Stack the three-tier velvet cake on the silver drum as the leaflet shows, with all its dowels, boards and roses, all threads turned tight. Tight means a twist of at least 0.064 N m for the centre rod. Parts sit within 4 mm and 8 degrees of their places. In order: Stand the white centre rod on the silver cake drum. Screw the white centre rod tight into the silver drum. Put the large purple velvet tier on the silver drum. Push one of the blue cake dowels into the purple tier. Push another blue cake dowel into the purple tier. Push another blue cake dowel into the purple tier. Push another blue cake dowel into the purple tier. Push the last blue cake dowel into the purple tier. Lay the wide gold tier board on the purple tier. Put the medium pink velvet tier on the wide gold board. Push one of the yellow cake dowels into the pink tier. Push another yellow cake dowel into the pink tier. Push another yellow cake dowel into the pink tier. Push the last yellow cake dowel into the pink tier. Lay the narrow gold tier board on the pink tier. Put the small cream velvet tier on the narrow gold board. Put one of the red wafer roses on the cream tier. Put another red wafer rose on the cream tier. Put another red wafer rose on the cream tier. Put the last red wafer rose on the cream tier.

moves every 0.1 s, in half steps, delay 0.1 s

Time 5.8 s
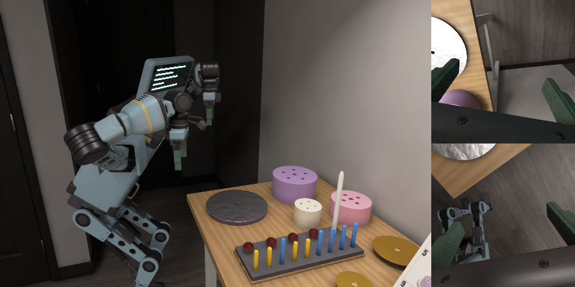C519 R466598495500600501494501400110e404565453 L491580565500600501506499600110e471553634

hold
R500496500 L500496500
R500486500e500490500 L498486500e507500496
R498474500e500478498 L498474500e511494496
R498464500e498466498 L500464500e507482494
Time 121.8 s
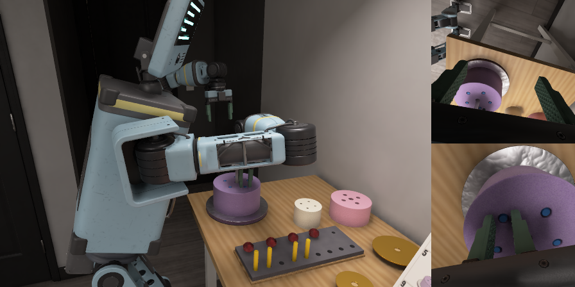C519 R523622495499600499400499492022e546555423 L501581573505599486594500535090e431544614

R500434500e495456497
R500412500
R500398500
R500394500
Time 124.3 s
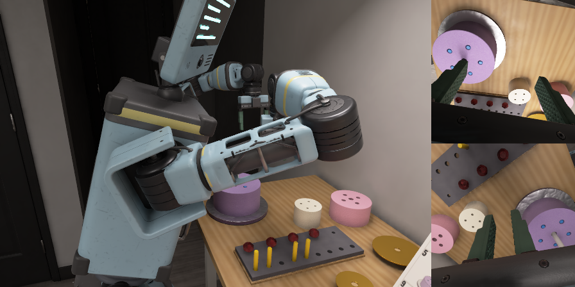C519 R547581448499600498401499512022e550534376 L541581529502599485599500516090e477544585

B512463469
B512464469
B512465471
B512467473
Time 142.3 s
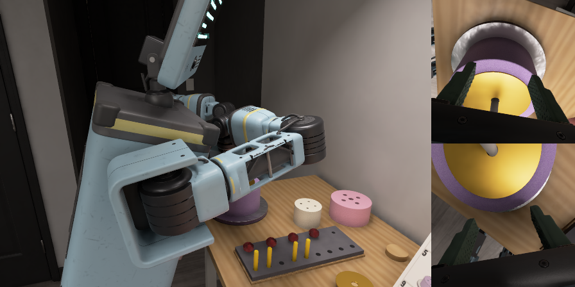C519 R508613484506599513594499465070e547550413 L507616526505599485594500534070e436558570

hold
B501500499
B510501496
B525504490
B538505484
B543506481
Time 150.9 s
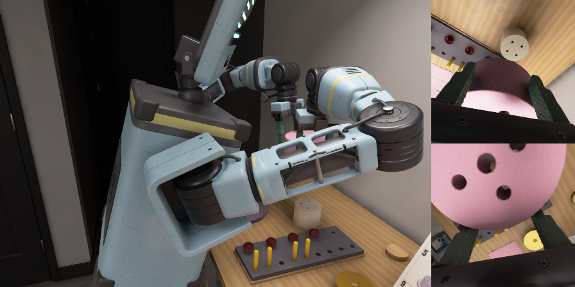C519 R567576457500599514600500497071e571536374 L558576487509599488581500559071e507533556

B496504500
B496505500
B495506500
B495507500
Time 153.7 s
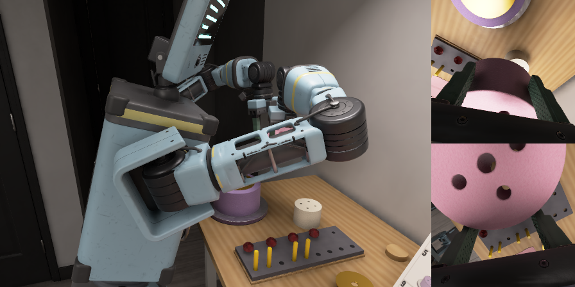C519 R549576468500599514600500497071e553536385 L540576499509599487581500559071e489533567

B493508500
B494507500
B495506500
B495506500
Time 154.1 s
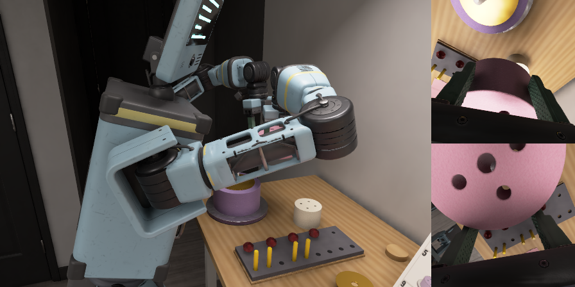C519 R545576471500599514600500497071e549536388 L536576501510599487581500559071e486533570

B496505500
B497504500
B498503500
B498502500
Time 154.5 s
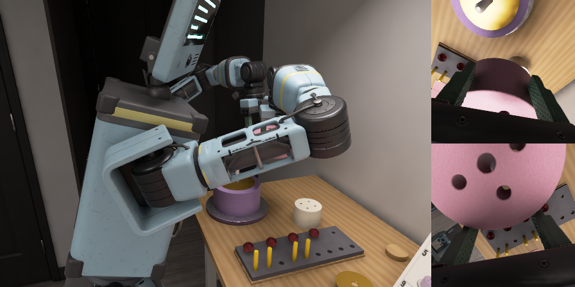C519 R544576472500599514600500497071e547536389 L534576502509599487581500559071e484533571

hold
hold
B499501500
B498503500
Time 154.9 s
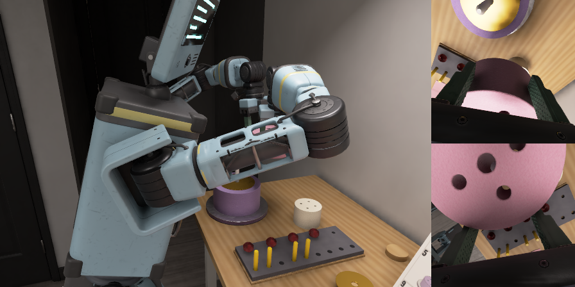C519 R543576472500599514600500497071e547536389 L534576502509599487581500559071e483533571

B497504500
B496505500
B495506500
B494506500
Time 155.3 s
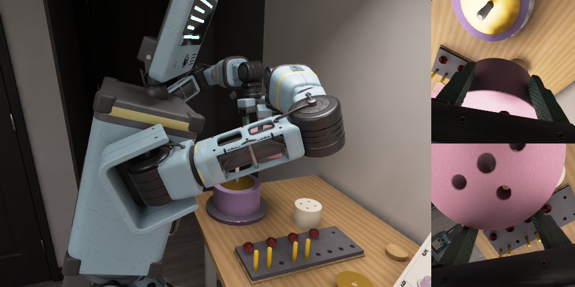C519 R541576474500599514600500497071e545536391 L532576504509599487581500559071e481533573

B494506500
B494507500
B494508500
B494508500
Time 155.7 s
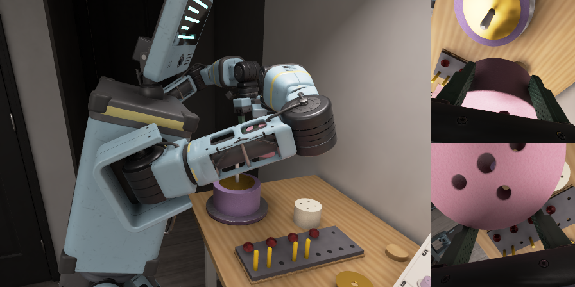C519 R537576476500599514600500497071e541536393 L528576506509599487581500559071e478533575

B493508500
B493507500
B494507500
B494507500
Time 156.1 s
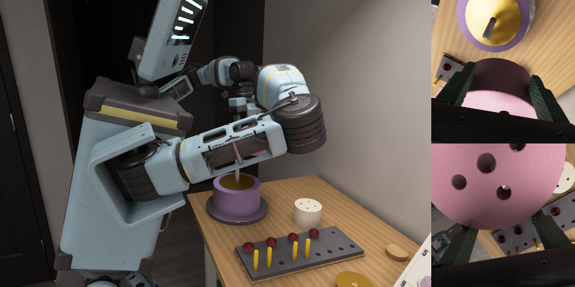C519 R534576478500599514600500497071e538536395 L524576509510599487581500559071e474533577

B495506500
B496506500
B496505500
B496504500
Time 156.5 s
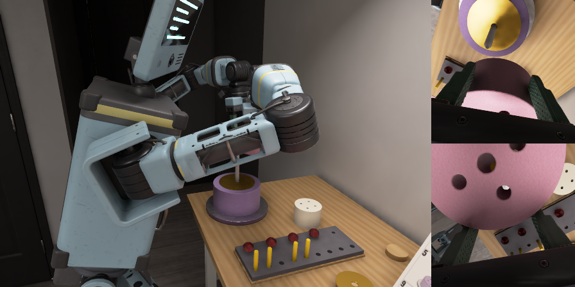C519 R531576480500599514600500497071e535536397 L522576511509599487581500559071e471533579

B497503500
hold
hold
L502498491
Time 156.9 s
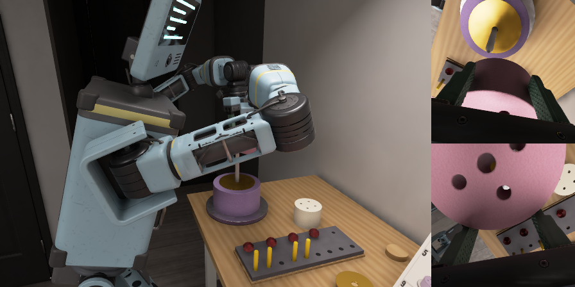C519 R530576481500599514600500497071e534536398 L520576511510599487581500559071e470533580

B499502500
B497503500
B496504500
B496505500
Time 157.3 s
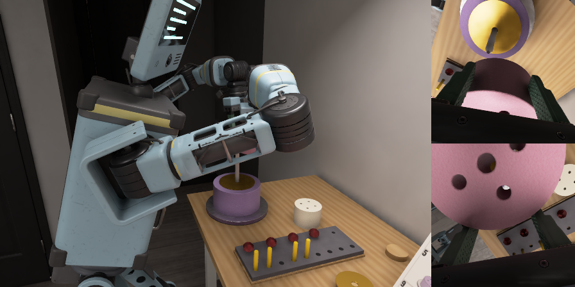C519 R529576482500599514600500497071e533536399 L519576512509599487581500559071e469533581

B496506500
B495506500
B494506500
B494507500
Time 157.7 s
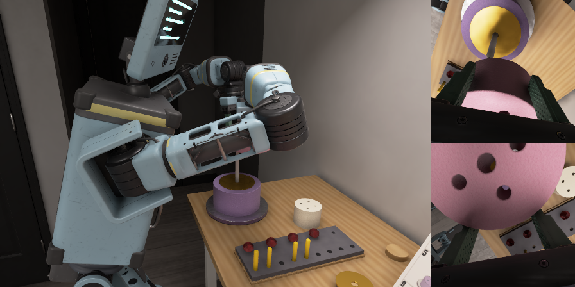C519 R526576484500599514600500497071e530536400 L517576514509599487581500559071e466533583

B494508500
B493508500
B493508500
B494507500
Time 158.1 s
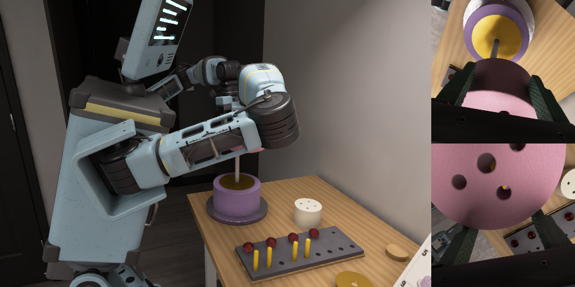C519 R522576486500599514600500497071e526536403 L513576516509599487581500559071e462533585

B494507499
B494506499
B495506500
B496505501
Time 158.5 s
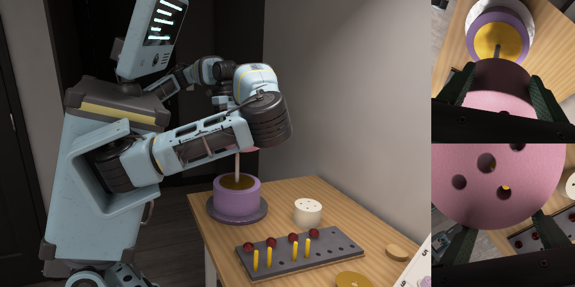C519 R519576488500599514600500497071e523536405 L509576518509599487581500559071e459533587

B497504500
B498503500
B498502500
hold
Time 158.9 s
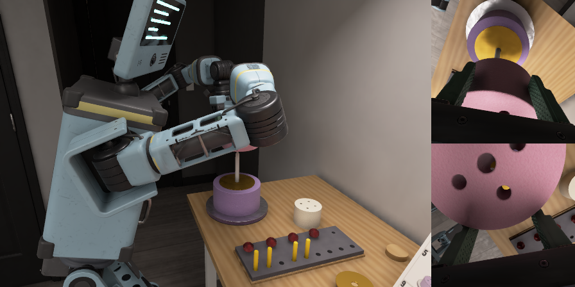C519 R517576489500599514600500497071e521536406 L508576519509599487581500559071e458533588

hold
hold
hold
hold
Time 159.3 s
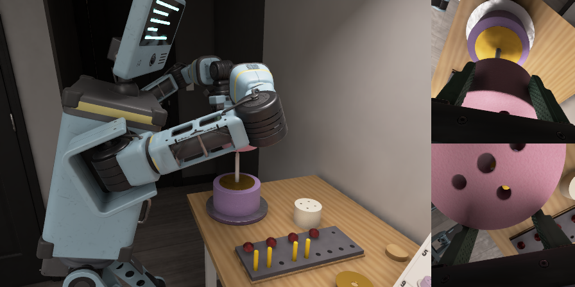C519 R517576489500599514600500497071e521536406 L508576519509599487581500559071e458533588

hold
R490508508 L496508489498504500500
R485520507503498503500 L491520488496504501500
R483528508 L491528486496504501500
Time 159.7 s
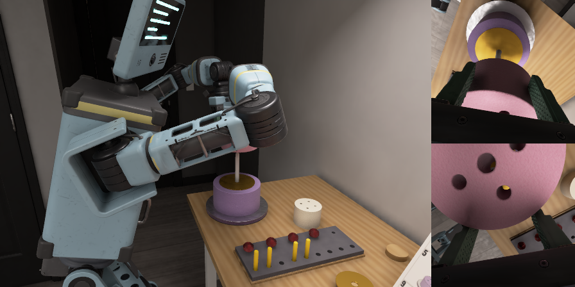C519 R516579489499599513600501497071e521537406 L507579519508599488581501559071e458534588

R486530509505496503500 L491530488496504501500
R490528508505496503500 L495528487
R494530509 L499528488496504499500
R494538509505496503500 L501536487496504501500
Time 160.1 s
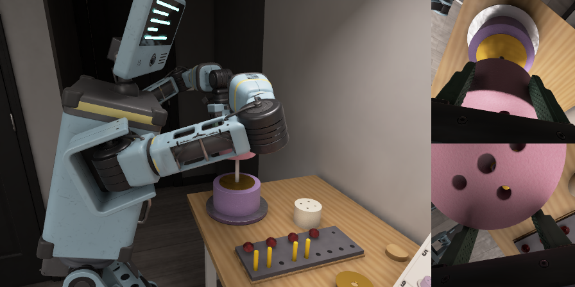C519 R515585489498599513600502497071e522540406 L505586519507599488581502559071e458537589

R494550511505496505500 L502548489494504501500
R496562511e508532498 L502562491e507530503
R496570511e506534499 L502570489496504499500e509530504
R494568509504498501500e506536501 L500566490e509530502
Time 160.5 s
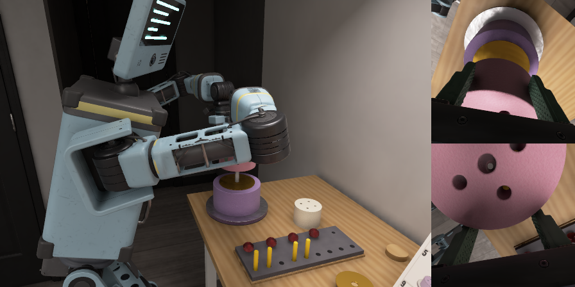C519 R515599489496599513600504497071e524547405 L506599519505599487581503559071e460543590

R494562509e506534501 L502560489e508532500
R494546509 L502546489e506524501
R494534509504496501500 L500532490
R494524509 L500522490
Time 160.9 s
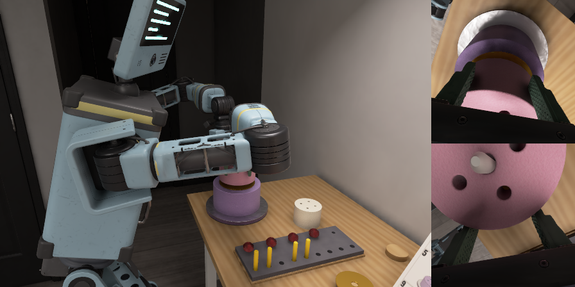C519 R515611489496599513600505496071e525553405 L505611519505599487581504559071e461548591

R494518511 L500518490
R494508511 L502510491
hold
L502502489
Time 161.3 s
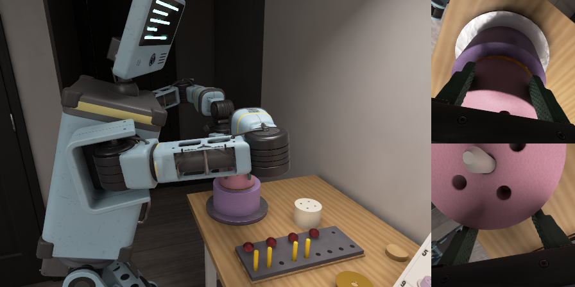C519 R515612489496599513600504496071e525554405 L505612519506599487581503559071e461549591

hold
R495504507 L500502492
R496502499 L496500499
R495496487 L490494508
R495474478 L485472515
R497450478 L485450517
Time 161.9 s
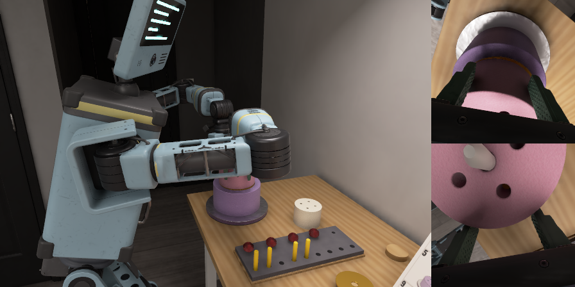C519 R514611487496599514600505498070e525554402 L504611520506599486582504558070e459549593

R500448482 L488448513
R499462488 L492462510
R501480494 L497480507
hold
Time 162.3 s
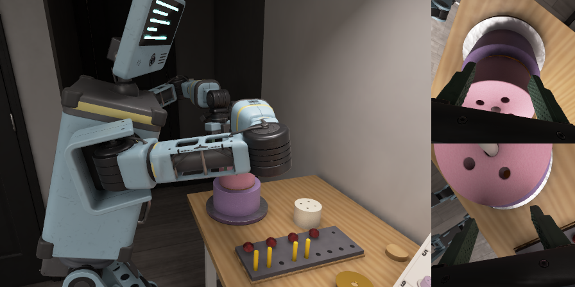C519 R514601484495599515600505498070e524550399 L502601523506599485582504557070e455546595

L500500500
hold
R502500498500500500460 L500498500
R505504485500504500460 L497494513500504500500e487490507
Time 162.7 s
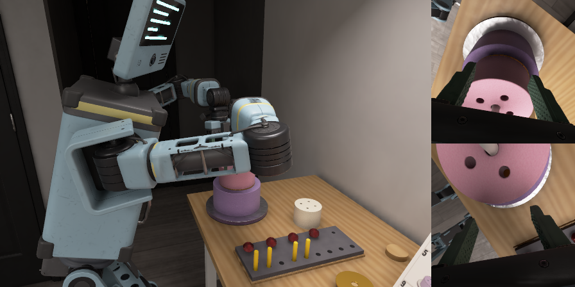C519 R514601483495599515600505498069e524550399 L502601523506599485582504557070e455546595

R509510465498506500460 L492486528500506500500
R516518441496510499471e491502449 L487476546500510500500
R522526422494514499500e485504432 L483468563502514498500
R528528410492518500500 L479462576502518498500
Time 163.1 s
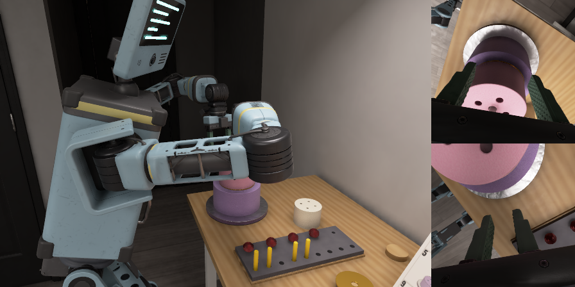C519 R518605471497599513599504490026e522551388 L499596533506599485586503551070e447544600

R529532404492518502500 L476460581502520498500
R528532402492518502500 L477458583502520498500
R528530402492518500500 L476458581502518500500
R528530402492518500500e462508428 L479462576502518500500
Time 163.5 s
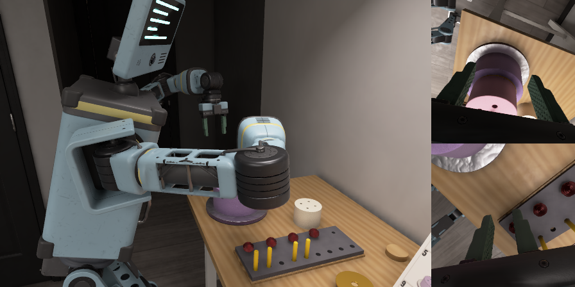C519 R524612450498600507597504476026e516555370 L494587551505599485593501538070e432546607

R528532402492518500500 L482466567502516500500
R528530402492518500500 L486474550502512500500
R527532404492518500500 L493484532500508500500
R525536415492516500500 L497492515
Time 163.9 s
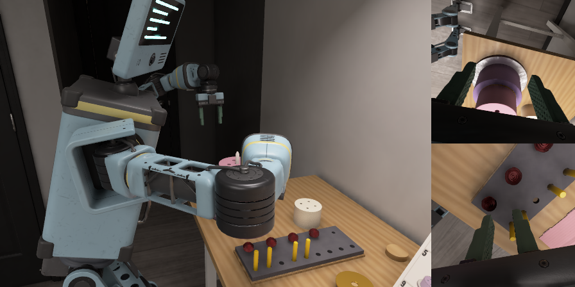C519 R530620426498600501592502461026e506558355 L491581563504599485596501528070e425547609

R520538432494512499500 L499498504
R512538461496508499500
R503534485
R502520498
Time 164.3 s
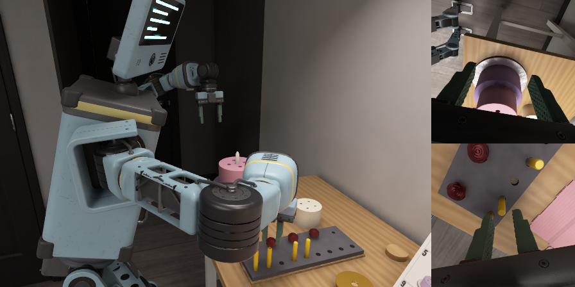C519 R532627418498600499590501457026e501562350 L491581563504599485596501528070e425547609

hold
hold
hold
R497514503
R493528504
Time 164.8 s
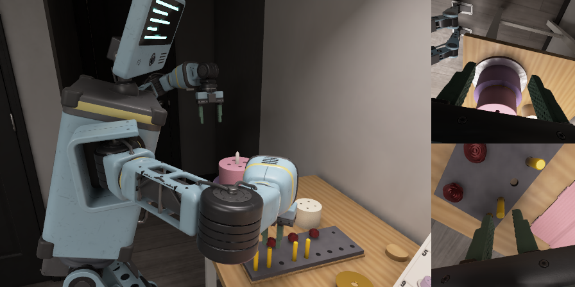C519 R532629419499600499590501457026e502562350 L491581563504599485596501528070e425547609

R495532503e505504505
R498528500 Le500492498
R500516500
hold
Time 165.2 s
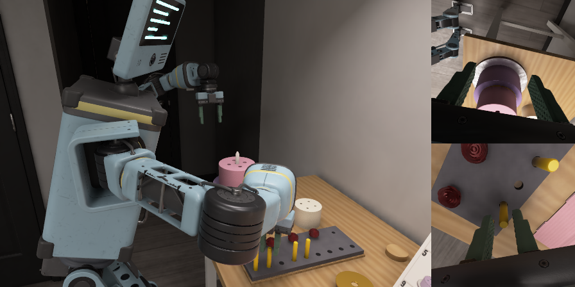C519 R531634419499600499590501457026e502563351 L491580563504599485596500528070e425546609

hold
R500500500500500500495
hold
hold
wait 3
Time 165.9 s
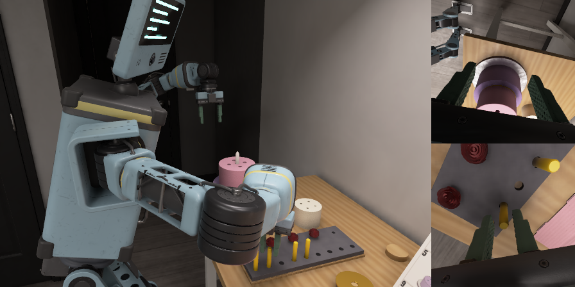C519 R531634419499600499590501457025e502563351 L491581563504599485596501528070e425546609

R500500500500500500495
hold
R500500500500500500495
hold
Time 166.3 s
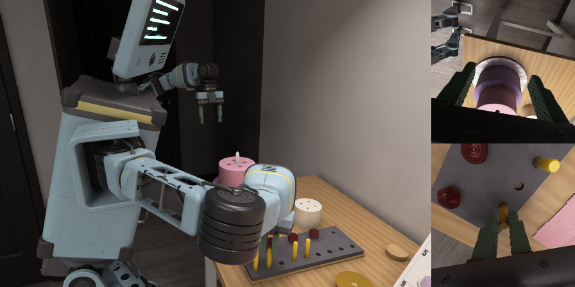C519 R531634419499600499590501457011e502563351 L491581563504599485596501528070e425546609

R500500500500500500497
hold
hold
R500500500500500500497
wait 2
R500482500
R500462502
R497444515500498500500
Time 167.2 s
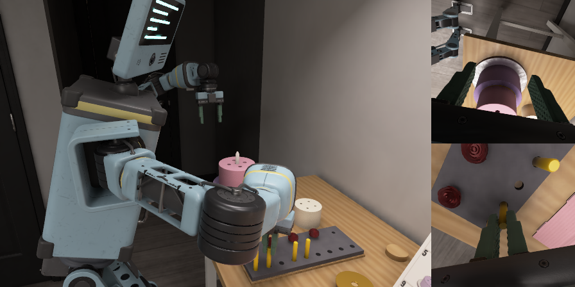C519 R531632419499600499590501457011e502562350 L491581563504599485596501528070e425546609

R493432532500494500500
R488430558500490500500
R484438579500490500500
R484442587500488500500e548464570
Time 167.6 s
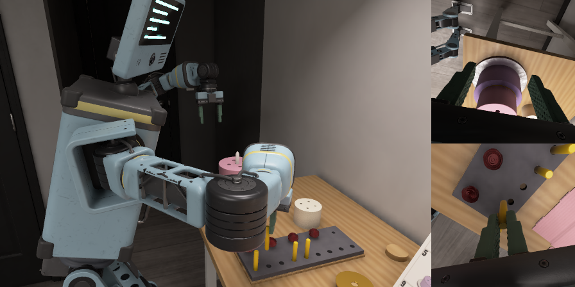C519 R529617429499600499592500462011e508557358 L491581563504599485596501528070e425546609

R482444590500488500500
R482442588500488500500
R482442588500486502500
R482444588500488502500
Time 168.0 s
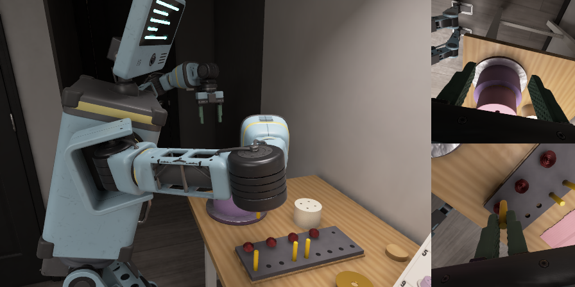C519 R526604448499600498596500471011e517549375 L491581563504599485596501528070e425546609

R482444590500488500500
R482442588500488500500e516460586
R482442588500488500500e511460588
R482442588500486500500e504462587
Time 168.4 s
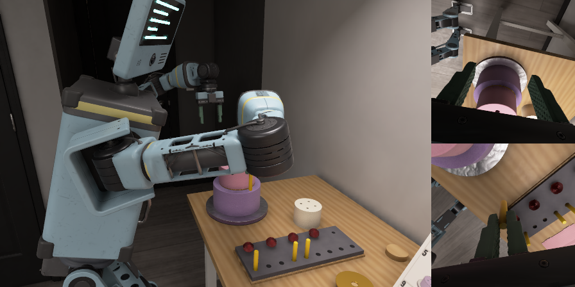C519 R522592468499600498598501480011e521541395 L491581563504599485596501528070e425546609

R482444588500486500500
R482442588502488500500
R482444588502488500500
R482442588500488500500
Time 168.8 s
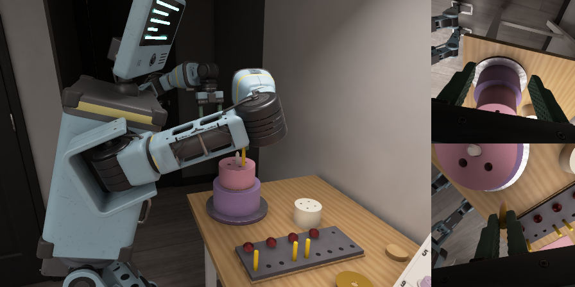C519 R518579487499600498599501490011e520534415 L491581563504599485596501528070e425546609

R482444588500488500500e473468592
R482452590502486500500e467472593
R483468585502484500500e467484583
R489518555500486498500
